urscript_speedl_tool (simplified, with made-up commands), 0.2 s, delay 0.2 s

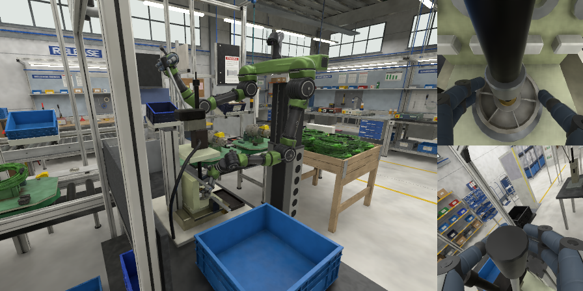R -263 -118 1069, -7 29 -95, -89 41 19, 36, tips 0 -26 145, 12 27 146, -12 27 146. L -106 533 1023, -62 68 -40, -50 6 86, 77, tips 0 47 145, 12 -43 147, -12 -52 146. Camera 1564, 0 27 96, 100 1 0

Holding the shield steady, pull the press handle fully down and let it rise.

right: speedl(in_tool([0.000, 0.001, -0.003, 0.00, 0.00, 0.00]), a=5)
right: rq_move(211)
right: set_thumb([0.000, 0.014, 0.000])
right: set_index([0.000, -0.014, 0.000])
right: set_middle([0.000, -0.014, 0.000])
left: speedl(in_tool([-0.003, 0.003, 0.002, 0.06, -0.01, 0.07]), a=5)
left: rq_move(146)
left: set_thumb([0.000, 0.010, 0.003])
left: set_index([0.000, 0.011, -0.002])
left: set_middle([0.000, -0.016, 0.002])
